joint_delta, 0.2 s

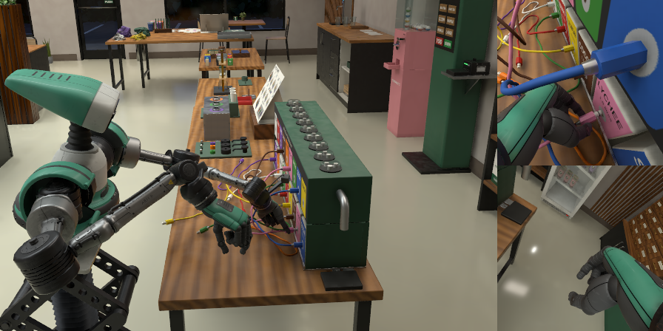R joints 99 83 -69 123 73 -83 48, 474 -328 264, 1 0 -100, 99 -17 1, 14, tips 15 27 124, 15 67 125, 7 43 74, -10 40 66, -21 39 59. L joints 75 23 -73 76 31 -97 151, 652 142 58, 50 -18 -85, 1 -98 21, 5, tips 19 -31 124, 16 -57 125, 7 -45 63, -10 -43 56, -22 -42 50. Torso joints 226. Base. Camera 469 -1383 875, 4 93 -36, 100 -5 -2

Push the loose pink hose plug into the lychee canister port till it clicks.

R500499500499499500500500t500500500i500500500m500500500r500500500l500500500 L500501500500499502500495t502472489i506528486m500500501r499500500l500500500 B500500500
